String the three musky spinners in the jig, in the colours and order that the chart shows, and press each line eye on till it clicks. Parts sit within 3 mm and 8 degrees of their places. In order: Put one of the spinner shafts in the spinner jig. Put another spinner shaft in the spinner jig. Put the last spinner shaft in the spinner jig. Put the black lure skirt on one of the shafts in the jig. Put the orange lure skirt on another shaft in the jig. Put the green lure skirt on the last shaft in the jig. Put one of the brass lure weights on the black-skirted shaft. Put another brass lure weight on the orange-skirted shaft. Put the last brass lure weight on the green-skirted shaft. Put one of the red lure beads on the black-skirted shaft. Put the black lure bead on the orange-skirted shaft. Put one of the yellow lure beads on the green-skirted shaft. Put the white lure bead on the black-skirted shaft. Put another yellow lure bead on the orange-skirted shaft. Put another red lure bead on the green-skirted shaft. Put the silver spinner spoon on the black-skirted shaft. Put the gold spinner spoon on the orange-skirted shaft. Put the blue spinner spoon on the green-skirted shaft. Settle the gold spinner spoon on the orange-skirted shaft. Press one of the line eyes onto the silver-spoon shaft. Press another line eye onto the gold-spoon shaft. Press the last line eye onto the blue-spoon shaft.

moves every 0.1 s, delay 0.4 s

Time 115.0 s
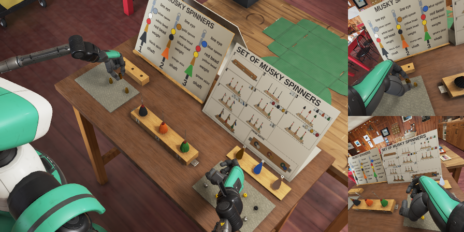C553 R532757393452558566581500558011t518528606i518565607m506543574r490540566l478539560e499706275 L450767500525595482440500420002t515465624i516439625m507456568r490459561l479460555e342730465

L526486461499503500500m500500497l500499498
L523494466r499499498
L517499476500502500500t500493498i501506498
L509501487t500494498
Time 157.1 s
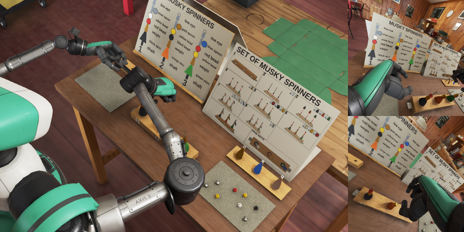C553 R492749448500600501578500563012t518528607i518566608m506543574r490540566l478539559e507709354 L453750497568550447438501422014t515473624i515432626m506457574r490460566l479461560e334737458

R541502461500505500500
R540506461500505500500
R540511462499505500500
R539514463499505500500
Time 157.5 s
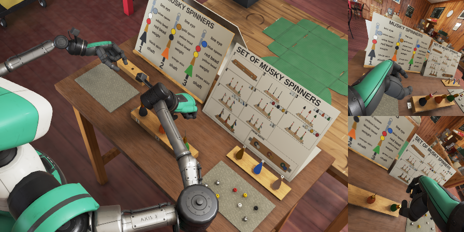C553 R509749432500600500582500557012t518528607i518566608m506543574r490540566l478539559e513709336 L453750497568550447438501422014t515473624i515432626m506457574r490460566l479461560e334737458

R538519464500505500500
R537523465500505500500
R536526466500505500500
R536528466500505500500
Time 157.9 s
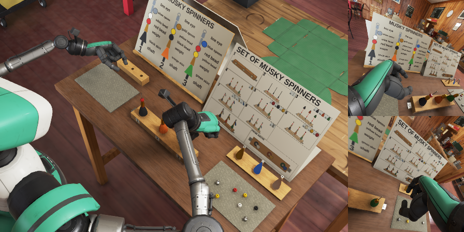C553 R525751416500600500586500551012t518528607i518566608m506543574r490540566l478539559e515709318 L453750497568550447438501422014t515473624i515432626m506457574r490460566l479461560e334737458

R535530467500505499500
R535530467500505499500
R534530467500506500500
R534530467500506500500
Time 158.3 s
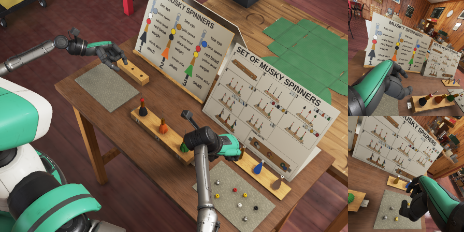C553 R540760402499600500589500545012t518528607i518566608m506543574r490540566l478539559e513711304 L453750497568550447438501422014t515473624i515432626m506457574r490460566l479461560e334737458

R533531469500505500500
R531529471500504499500
R523523478500503499500
R515515485500502499500
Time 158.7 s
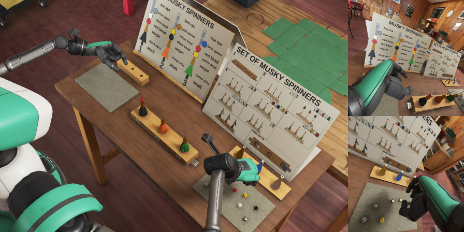C553 R554773388500600500592500539012t518528607i518566608m506543574r490540566l478539559e510712296 L453750497568550447438501422014t515473624i515432626m506457574r490460566l479461560e334737458

R507507493
R502502497500501500500
hold
R500499500
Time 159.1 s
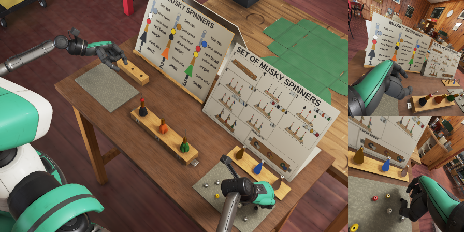C553 R566784376500600500594500533012t518528607i518566608m506543574r490540566l478539559e508714293 L453750497568550447438501422014t515473624i515432626m506457574r490460566l479461560e334737458

hold
hold
R500506500
R500512500
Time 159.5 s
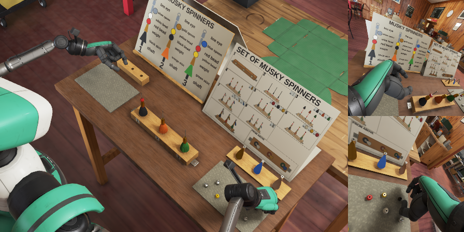C553 R568786374500600500595500532012t518528607i518566608m506543574r490540566l478539559e508714292 L453750497568550447438501422014t515473624i515432626m506457574r490460566l479461560e334737458

R500518500
R500520501
R500517500
R500510500
R499505500
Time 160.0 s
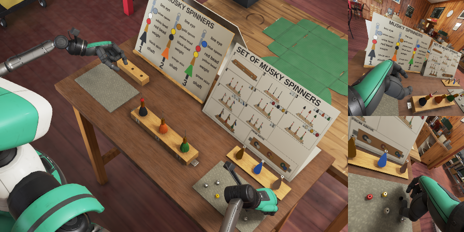C553 R568789374500600500595500532012t518528607i518566608m506543574r490540566l478539559e508715293 L453750497568550447438501422014t515473624i515432626m506457574r490460566l479461560e334737458

R499502500
hold
Rt500503500i500498501
Rt500505500i500495501
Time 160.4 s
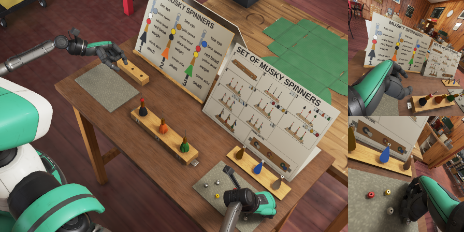C553 R568795374500600500595500532012t518528607i518566608m506543574r490540566l478539559e508717295 L453750497568550447438501422014t515473624i515432626m506457574r490460566l479461560e334737458

Ri500495500
Ri501495500
Ri501495500
Rt500501500
Rt500499500i499500500
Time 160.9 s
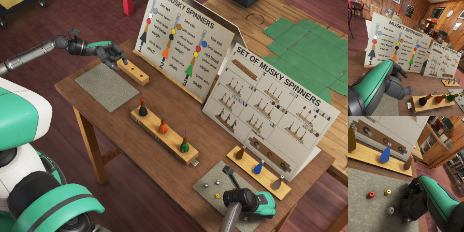C553 R568795374500600500595500532007t518531607i518563608m506543574r490540566l478539559e508717295 L453750497568550447438501422014t515473624i515432626m506457574r490460566l479461560e334737458

Rt500500499i500499499m500500499
Rt500502498i500498498m500500497r500500497l501500497
hold
Rt500503499i500496499m500500497
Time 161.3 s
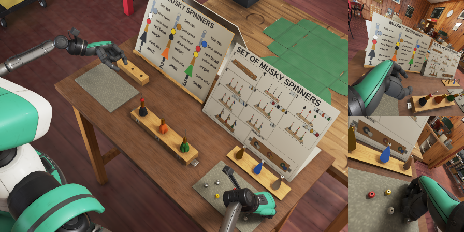C553 R568795374500600500595500532003t518533607i519559608m506543574r490540566l478539559e508717295 L453750497568550447438501422014t515473624i515432626m506457574r490460566l479461560e334737458

Rm500500497r500500497l500500498
Rm500500497l500500498
R500499500t500503499m500500497r500500497l500500498
R500494500m500500497r499500497l500501498
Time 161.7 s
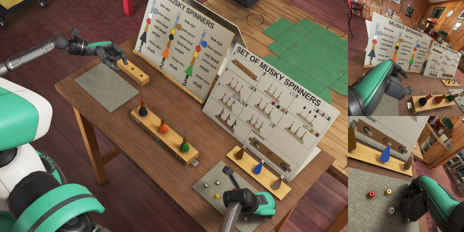C553 R568796374500600500595500532002t518534606i518559607m506543571r491540563l479539557e508717295 L453750497568550447438501422014t515473624i515432626m506457574r490460566l479461560e334737458

R500486500i501496499m500500497r499501498l500501498
R499474500
R497466502
R490464509500498500500t500504498m500501499r500501499l500501499
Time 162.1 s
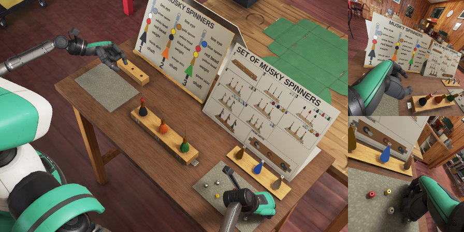C553 R568795374500600500595500532002t518534606i518558607m506543568r491540560l479539554e508717295 L453750497568550447438501422014t515473624i515432626m506457574r490460566l479461560e334737458

R481469518500496500500
R472472527500495500500
R465473533500494500500
R462474536500493501500
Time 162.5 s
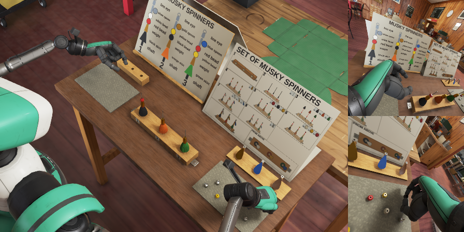C553 R567785375500600500595500532002t518534606i519558608m506543565r490541559l478541553e508714292 L453750497568550447438501422014t515473624i515432626m506457574r490460566l479461560e334737458

R461474537500493501500e507497518
R461474536500493500500e508494523
R461474536499493500500e508495524
R461475536499493500500e507499528
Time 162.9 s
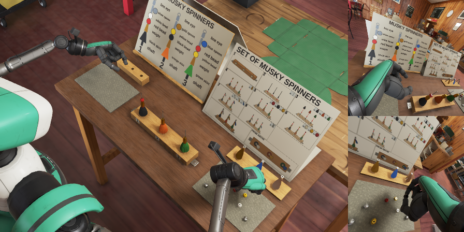C553 R555773386500600500592500539002t517534606i519558608m506544565r490541558l478541552e509713294 L453750497568550447438501422014t515473624i515432626m506457574r490460566l479461560e334737458

R461477537500493501500t501503499i500496498r500501499
R460480537500493501500
R459485538500493500500
R458489539500493500500
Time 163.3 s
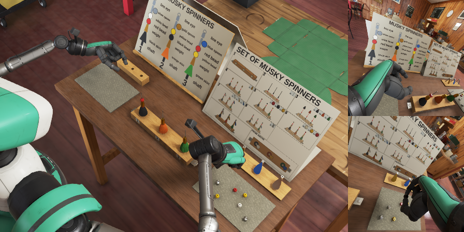C553 R540763401500600500588500548002t517534606i519558608m506544565r490541558l478541552e512711302 L453750497568550447438501422014t515473624i515432626m506457574r490460566l479461560e334737458

R458494540500493500500
R457499540500493501500
R457501540500493500500
R458502539500493500500
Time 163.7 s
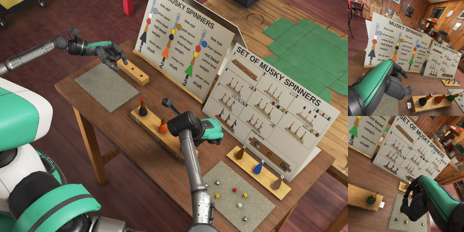C553 R523755417500600500583500556002t518534606i518558608m506544565r490542557l478541552e515711316 L453750497568550447438501422014t515473624i515432626m506457574r490460566l479461560e334737458

R460502536501494500500
R469502528501495500500
R479501519
R490501509500498500500
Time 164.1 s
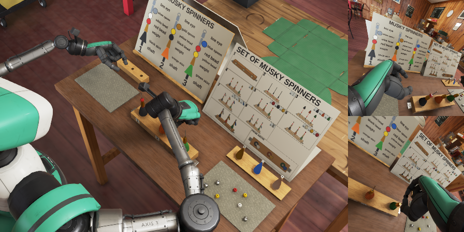C553 R506755434500600499577500564002t518534606i518558608m506544565r490542557l478541552e513712334 L453750497568550447438501422014t515473624i515432626m506457574r490460566l479461560e334737458

hold
hold
hold
R499499500
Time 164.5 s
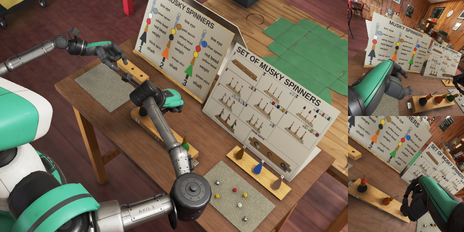C553 R495755445500600500573500569002t518534606i518558608m506544565r490542557l478541552e510713348 L453750497568550447438501422014t515473624i515432626m506457574r490460566l479461560e334737458

R498499501
R497500502
R496501503
R496501503
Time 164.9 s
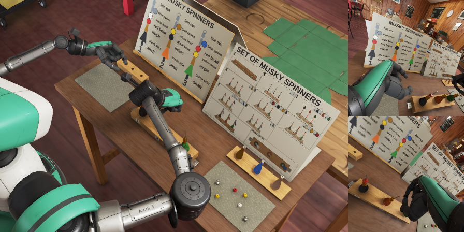C553 R495756445500600500572500569002t518534606i518558608m506544565r490542557l478541552e509713348 L453750497568550447438501422014t515473624i515432626m506457574r490460566l479461560e334737458

R496501503i501495497
R497501502
R498503501
R499504500
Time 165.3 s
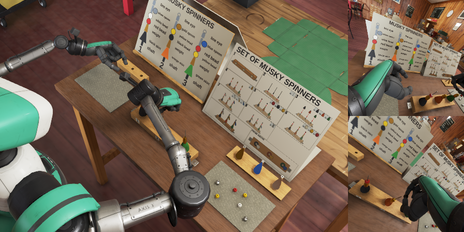C553 R493756446500600500572500569002t518534606i518558608m506544565r490542557l478541552e509713349 L453750497568550447438501422014t515473624i515432626m506457574r490460566l479461560e334737458

R500505500
R500505500
R500506500
R500505500
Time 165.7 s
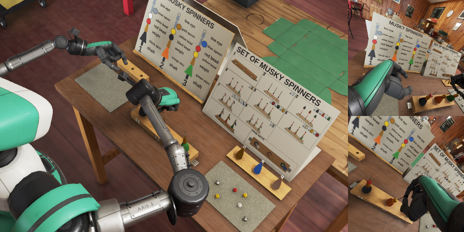C553 R492757447500600500572500569002t518534606i518557607m506544565r490542557l478541552e508713351 L453750497568550447438501422014t515473624i515432626m506457574r490460566l479461560e334737458

R500503500
hold
hold
hold
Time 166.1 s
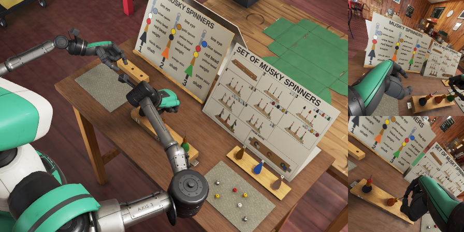C553 R492759447500600500572500569002t518534606i518557607m506544565r490542557l478541552e508714351 L453750497568550447438501422014t515473624i515432626m506457574r490460566l479461560e334737458

R500506500
R500512500
R500519500
R500521500
R499518499
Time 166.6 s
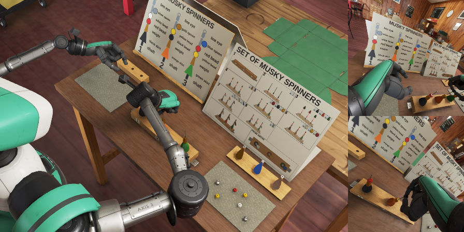C553 R492760447500600500572500569002t518534606i518557607m506544565r490542557l478541552e508715350 L453750497568550447438501422014t515473624i515432626m506457574r490460566l479461560e334737458

R500511500t500502499i501497498
R500504500t500501500i500499500
Rt500499500i500501500
Rt500498500i500501500
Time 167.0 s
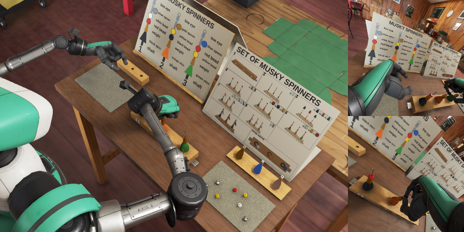C553 R492768447500600499572501569002t518534606i518557607m506544565r490542557l478541552e508717350 L453750497568550447438501422014t515473624i515432626m506457574r490460566l479461560e334737458

Rt500498500i500502499
Rt500497501i500502500
Rt500495500i499506500m500500502r500499501l500499501
Rt500497499m500499505r500499502l500499504
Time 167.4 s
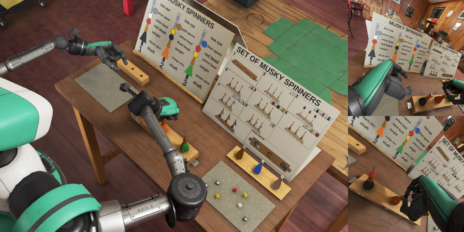C553 R492769447500600500572500569003t518533607i518559608m506544565r490542557l478541552e507718350 L453750497568550447438501422014t515473624i515432626m506457574r490460566l479461560e334737458

Rm500500506r500498506
Rm500500506
Rm500500505r500500504l500500502
Rr500501503
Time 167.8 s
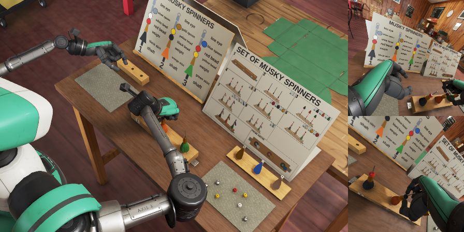C553 R492769447500600500572500569010t518529607i518563608m506544566r490542557l478541552e507718350 L453750497568550447438501422014t515473624i515432626m506457574r490460566l479461560e334737458

Rt499500501r500500502l500500502
Rr500500502
Rl501500501
R500499500r500500501l501499502
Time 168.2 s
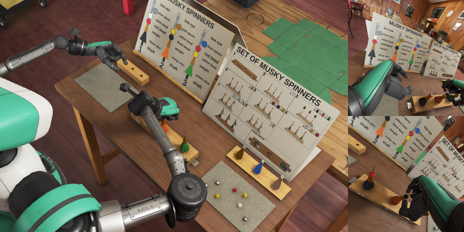C553 R492769447500600500572500569011t518528606i517565608m506544573r490540563l478540556e507718350 L453750497568550447438501422014t515473624i515432626m506457574r490460566l479461560e334737458

R500492500l501499501
R500483500
R500469499
R500459499l500500501
R502459497
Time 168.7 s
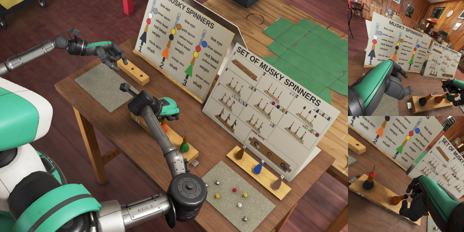C553 R492769447500600500572500569011t517528607i517565608m506543574r490540566l479540559e507718350 L453750497568550447438501422014t515473624i515432626m506457574r490460566l479461560e334737458

R505467493500501500500
R513480482500502500500
R521491472500503500500
R528497463500504500500
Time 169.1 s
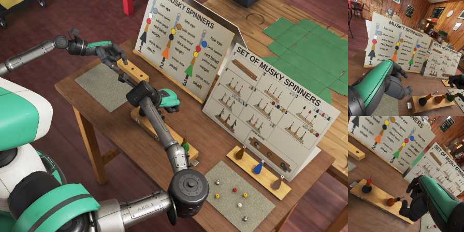C553 R492756447500600500572500569011t517528607i517565608m506543574r490540566l479539559e508714350 L453750497568550447438501422014t515473624i515432626m506457574r490460566l479461560e334737458

R532499458500504500500
R533500456500504500500
R533501456499505501500
R532505456499505501500
